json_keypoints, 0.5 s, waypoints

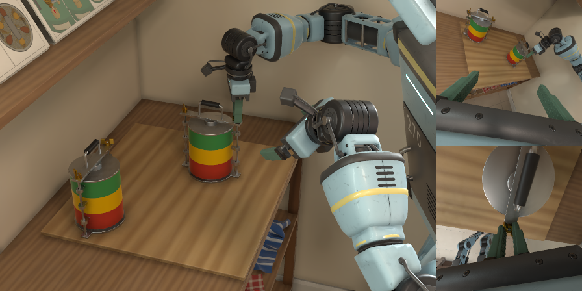R 446 -412 208, 1 0 -100, 4 -100 0, 13. L 391 71 438, 33 -77 -55, -71 -59 38, 110. Base. Camera 579 1136 1074, -4 -85 -53, -100 5 0
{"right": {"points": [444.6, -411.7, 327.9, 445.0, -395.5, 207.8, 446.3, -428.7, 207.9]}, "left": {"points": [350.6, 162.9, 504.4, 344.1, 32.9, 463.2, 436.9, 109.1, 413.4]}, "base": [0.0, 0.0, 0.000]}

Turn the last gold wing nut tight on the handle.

{"right": {"points": [445.2, -411.7, 328.0, 454.3, -406.7, 208.0, 437.0, -417.2, 208.0]}, "left": {"points": [350.5, 162.9, 504.3, 344.0, 32.9, 463.2, 436.8, 109.1, 413.3]}, "base": [0.0, -0.2, 0.000]}
